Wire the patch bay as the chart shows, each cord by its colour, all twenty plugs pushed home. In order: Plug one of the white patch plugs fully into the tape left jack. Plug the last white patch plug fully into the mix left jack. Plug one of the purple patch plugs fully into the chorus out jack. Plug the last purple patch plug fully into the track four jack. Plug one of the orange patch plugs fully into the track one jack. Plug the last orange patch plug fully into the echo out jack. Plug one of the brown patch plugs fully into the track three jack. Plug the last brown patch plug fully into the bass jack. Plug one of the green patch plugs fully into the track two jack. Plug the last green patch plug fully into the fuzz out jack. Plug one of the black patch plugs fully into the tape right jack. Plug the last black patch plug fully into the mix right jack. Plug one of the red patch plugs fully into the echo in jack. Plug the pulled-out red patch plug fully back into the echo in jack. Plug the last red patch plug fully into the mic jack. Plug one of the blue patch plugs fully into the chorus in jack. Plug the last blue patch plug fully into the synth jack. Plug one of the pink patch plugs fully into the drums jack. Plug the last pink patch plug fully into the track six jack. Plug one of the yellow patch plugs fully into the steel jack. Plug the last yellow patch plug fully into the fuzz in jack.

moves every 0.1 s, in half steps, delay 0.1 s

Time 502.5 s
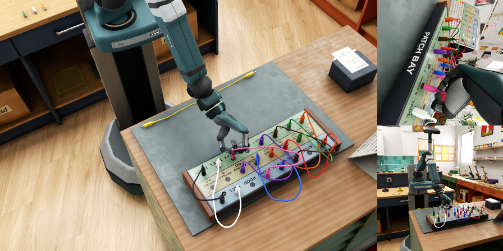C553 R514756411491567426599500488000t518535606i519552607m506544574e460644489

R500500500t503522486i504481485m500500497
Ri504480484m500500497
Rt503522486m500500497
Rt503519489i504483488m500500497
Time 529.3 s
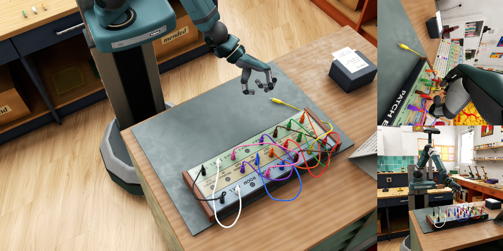C553 R535734461511574434599499516016t517525606i517569608m507543575e456624517

R547506599515486503500
R580524591517486504500
R589540585517486504500
R575568570512490504500
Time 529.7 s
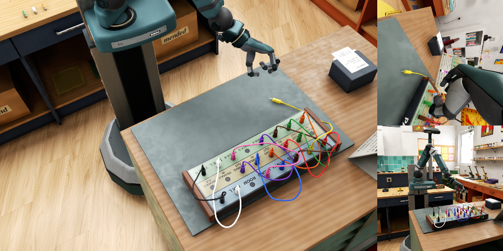C553 R548739478515580442597500524016t517525606i517569608m507543575e462626521

R555596554509492501500
R532608530
R514600515503498500500
R503580507
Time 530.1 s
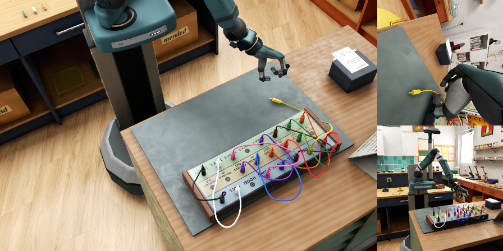C553 R556759484515583446596500527016t517525606i517569608m507543575e477639519

R502558504
R500534503500500500500
hold
R499502502
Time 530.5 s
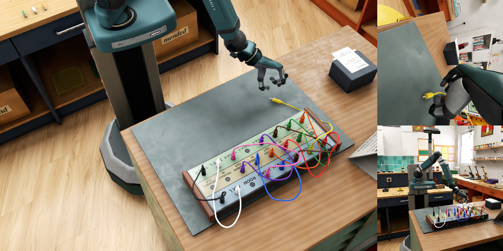C553 R556767485515583446596500527016t517525606i517569608m507543575e481644517

hold
R501502498t500498500i500502500
R519514477502504501500
R537528451502508501500
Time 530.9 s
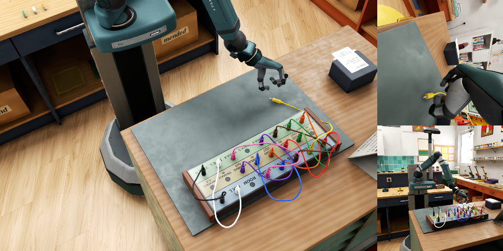C553 R557768483515583446597500526018t517524606i517570608m507543575e482646517

R536540449
R518542468500504500500
R503534485
R499524494
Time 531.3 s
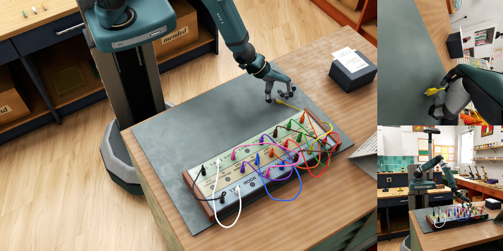C553 R562777476512583446597500523019t517523606i517571608m507543575e487655512

R504514505503502500500
R512506518507502500500
R519500528510502503500
R525500535513504502500
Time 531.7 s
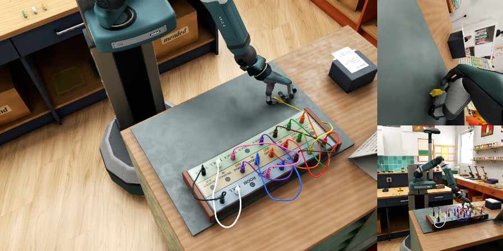C553 R564779479511586449598500521019t517523606i517571607m507543575e488656513

R531500532515506503500
R535498530517508504500
R537498524518510503500
R538500519516510502500
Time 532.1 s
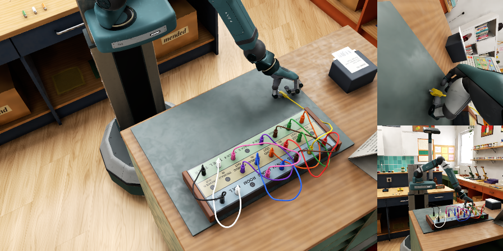C553 R571779485506591459599500516019t517523606i517571607m507543575e490658516

R532500513513510502500
R527500510512508501500
R517500504
hold
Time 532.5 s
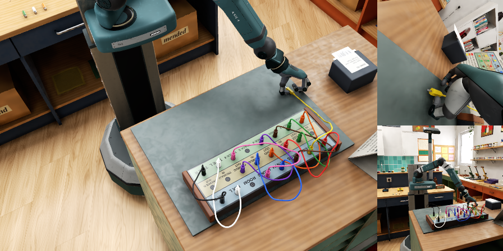C553 R576779487503594466599500510019t517523606i517570607m507543575e492661517

hold
R500500500500500500500
Rt500502500i500498500
R496500502496494499500t500503499i500497499m500500499
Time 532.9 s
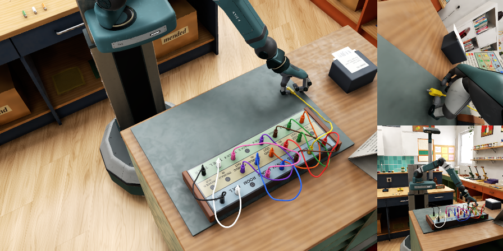C553 R576779487503594466599500510018t517523606i517570607m507543575e492661517

R492500504488488496500t501508498i501493498m500500497
R491500506485484497500t501512496i502489496
R492500504484484498500t500499501i500501501m500500501
R495502504488488499500
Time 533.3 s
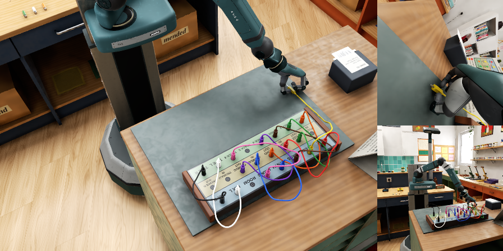C553 R575779488509590457598500521008t517530605i518564606m507543573e492660518

Ri499507503
hold
hold
Rt501503500i500497501
Rt500505500i500496501
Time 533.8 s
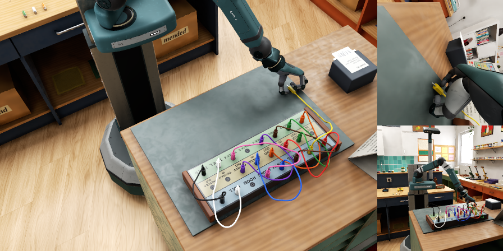C553 R575779488510589456597500522015t517526606i517568607m507543574e492660518

Ri500495500
Rt500503500i500495500
Ri501495500
Rt501502500i501495500
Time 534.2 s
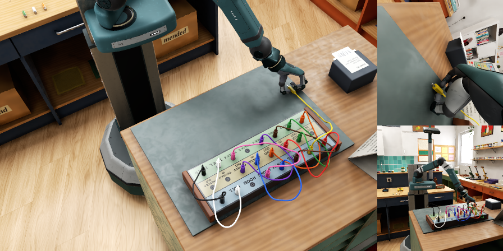C553 R575779488510589456597500522007t517531607i518562608m507543574e492660518

Rt500502500i500495500
Rt500503500i500495500
Rt500500499i500499499
R498504499t501504497i501496497m500500498
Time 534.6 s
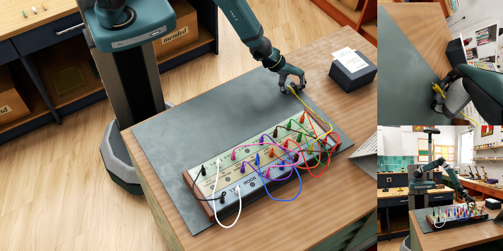C553 R575779488510589456597500522003t517532607i518558608m507543574e492660518

Rt501508495i502493495m500500497
Rt501509496i502492496m500500497
Rt501509497i502490496m500500497
Rm500500497
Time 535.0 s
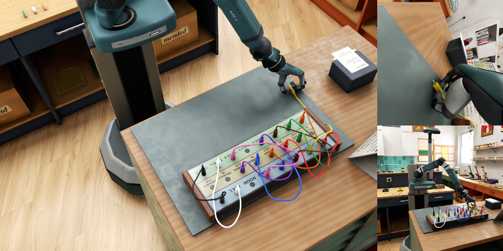C553 R575779488510589456598500522001t518534605i520558607m507543571e492660518

Rm500500497
Rt500510496i500490495m500500497
Rm500500497
hold
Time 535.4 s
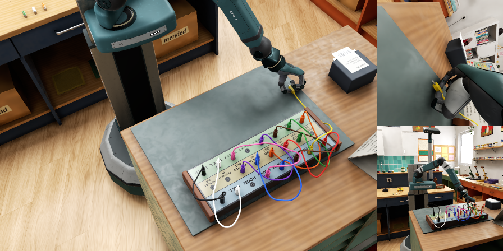C553 R575779488510589456598500522001t518534606i518557607m507543568e492660518

Rm500500497
R500502497504504501500
R500500497510512503500
R499500494518520503500i502490494m500501498
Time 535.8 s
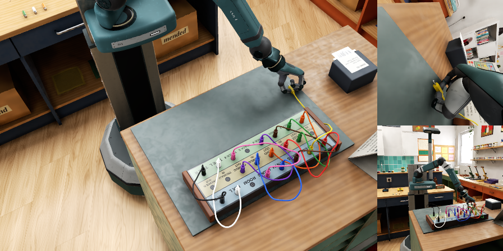C553 R575779488509590458598500520001t518534606i518557608m507543564e491660518

R499500494522524503500t501509496i502490495
R499500494523528502500t500505498i501493497
R497500493524530500500t500503499i501495498m500501499
R497500493520526499500t500504498i501495497
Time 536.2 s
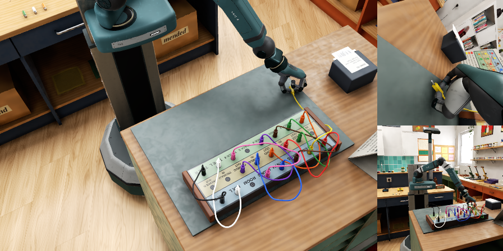C553 R574779488501596472600500502001t518535606i518557608m507544563e491660516

R499502494516520499500
R500502497513516499500t500504498
R498502499513516499500
R500502497513516499500t500505498i501493496
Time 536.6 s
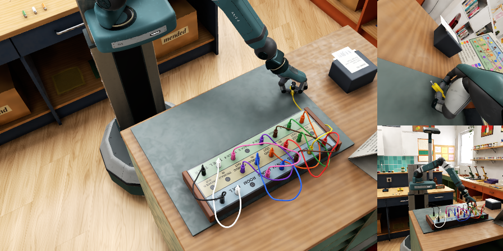C553 R574779488498599484599500487002t518534606i518557608m507545562e491660516

R500502497511516498500t501506498i502492496
R500502497512516496500t501507497i502491495
R498502499512518496500t501508497
R498502499512518496500t501509496i501490494
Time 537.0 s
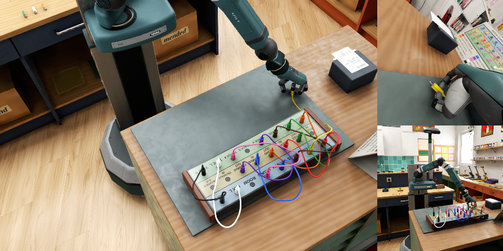C553 R574779488498600493597500475002t518534606i519557607m507545562e491661515

R497502498512516496500
R498502496511516495500
R498502496511516495500
R500502497511518495500
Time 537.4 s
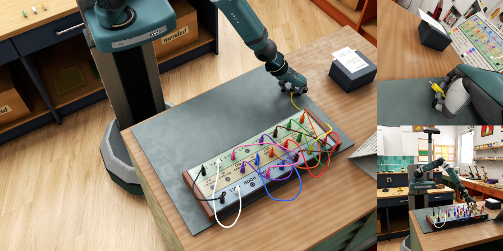C553 R574779487501600501593500463001t518535605i518557607m507545562e491660514

R498502499511518495500
R497502498511518495500
R497502498511516495500
R498504499511516495500
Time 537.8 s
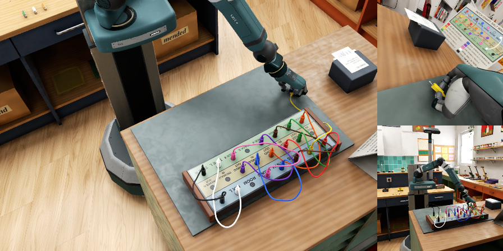C553 R574779487505599509587500451001t518535605i518557607m507545562e490660514

R498504499510516493500
R498504499510516493500
R498504499510516493500
R497504498511518491500
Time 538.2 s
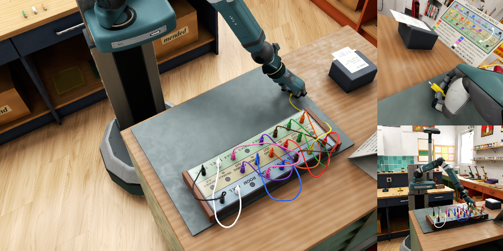C553 R574779487511598516581500441001t518535605i518557607m507545562e490660513

R497502498511518491500
R498500499509512494500
R500494500
R500482500501502498500t501508497
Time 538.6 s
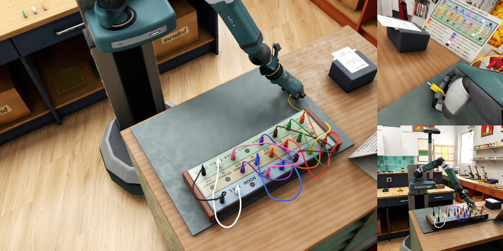C553 R574779487518596521574501433001t518535605i518557607m507545562e490660513

R500470500t500504499i501493496
R500476500t500502500i501495497
R500490500
R500498500
